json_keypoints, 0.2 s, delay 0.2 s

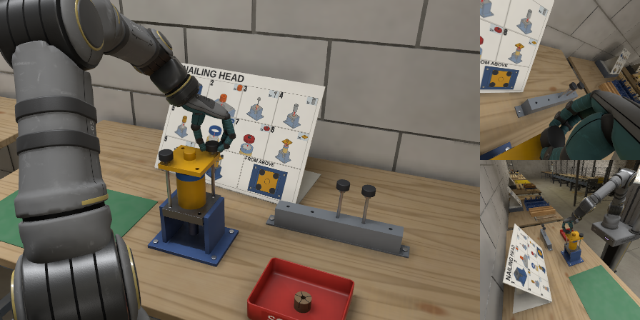R 525 81 221, 0 1 -100, 47 -89 -1, 21, tips 12 22 104, 20 55 105, 6 55 105. Base. Camera -177 -264 605, 82 33 -47, 38 -93 0
{"arm": {"points": [525.1, 79.5, 340.9, 515.4, 99.2, 221.2, 534.2, 63.2, 220.7], "thumb": [11.6, 21.8, 104.3], "index": [19.7, 55.3, 105.1], "middle": [5.6, 54.6, 104.9]}, "base": [0.0, 0.0, 0.000]}

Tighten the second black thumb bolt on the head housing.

{"arm": {"points": [525.6, 83.1, 340.8, 531.1, 94.6, 220.8, 520.1, 71.5, 220.8], "thumb": [14.9, 37.1, 100.1], "index": [18.5, 47.9, 103.0], "middle": [5.3, 47.1, 102.0]}, "base": [0.0, -0.1, 0.000]}
